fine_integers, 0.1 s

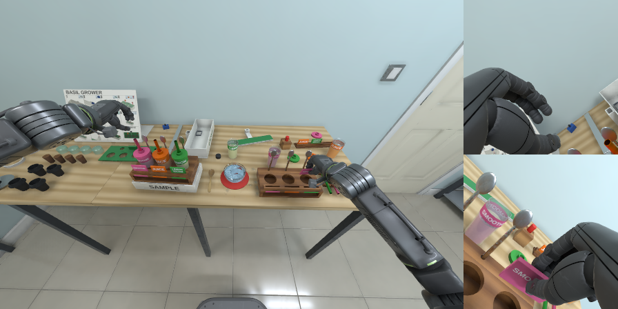R 526 -297 152, 34 -5 -94, 94 0 34, 1, tips 12 33 105, 19 45 106, 5 46 105, -9 36 47, -18 35 43. L 548 322 346, 52 -1 -86, -86 -1 -52, 20, tips 12 -23 105, 20 -56 105, 5 -56 105, -8 -34 56, -18 -33 50. Base. Head 0 43. Camera 135 3 600, 73 0 -68, 0 -100 0
52627,-29699,15218,20235,19982,2992,58,1196,3262,10474,1930,4527,10588,465,4634,10536,-864,3594,4738,-1816,3502,4313,54803,32199,34631,-19249,19105,-5443,2038,1248,-2274,10480,1986,-5590,10537,513,-5554,10495,-822,-3405,5551,-1798,-3308,4988,0,0,0,18,7502

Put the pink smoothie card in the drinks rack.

52622,-29765,15198,20247,19987,3005,0,1363,4389,10097,1798,3843,10328,450,4218,10342,-892,3534,4695,-1783,3504,4317,54815,32118,34655,-19244,19104,-5428,2084,1245,-2284,10480,2010,-5619,10535,511,-5560,10492,-824,-3426,5581,-1732,-3227,4911,-2437,4674,-8,27,7501
